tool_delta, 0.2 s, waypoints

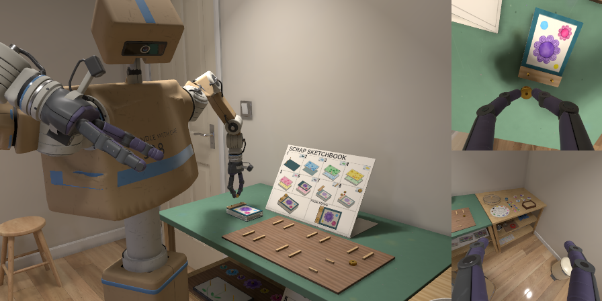R -115 115 533, 85 53 -6, 2 -14 -99, 126, tips 0 -74 146, 0 74 147. L 29 525 1630, 0 100 0, -57 0 -82, 17, tips 0 16 146, 0 -17 146. Base. Camera 597, -1 20 98, 100 3 0

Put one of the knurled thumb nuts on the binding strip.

R500500500 L515504499500500488485t500493497i500510496 B500500500
